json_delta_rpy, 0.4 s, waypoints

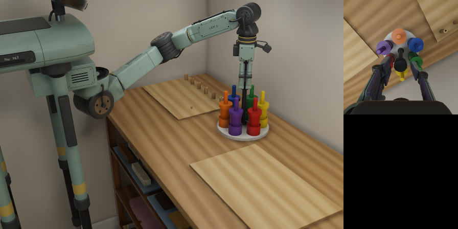R 751 -182 199, 0 0 -100, 58 81 0, 50. Base. Camera -53 -1269 747, 37 81 -45, 90 -43 -3

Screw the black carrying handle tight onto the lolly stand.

{"arm": {"position": {"x": 8.4, "y": -58.1, "z": 48.5}, "rotation": {"roll": 0.1, "pitch": -0.2, "yaw": 7.6}, "grip": 0.84}, "base": {"forward": 0.0, "left": -0.1, "turn_left": 0.0}}
